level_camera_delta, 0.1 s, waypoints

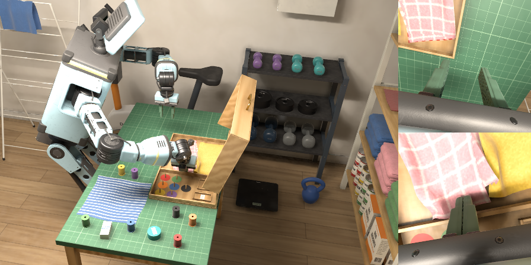R -9 1254 1479, 8 90 42, 98 -1 -17, 0. L -112 1116 1738, 1 100 1, -98 1 17, 46. Base. Camera 1280, 3 57 82, 100 -4 0

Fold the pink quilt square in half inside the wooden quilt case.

R501491502499500501505 L501500499500500499500 B500500500
